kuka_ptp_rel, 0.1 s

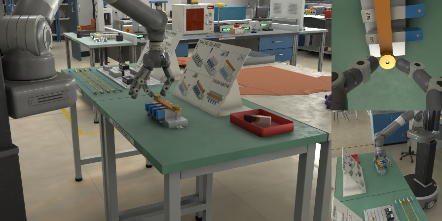R joints -45 58 -48 87 29 68 172, 662 147 894, 0 0 -100, -89 46 0, 26, tips 0 -25 175, 30 102 173, 0 25 177, -30 102 172. Torso joints 787. Camera -410 -1048 1289, 65 70 -29, 73 -69 -1

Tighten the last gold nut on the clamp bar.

PTP_REL {A1 0.02, A2 -0.17, A3 0.08, A4 0.14, A5 -0.09, A6 -0.09, A7 -0.33}
GRIP(30.4)
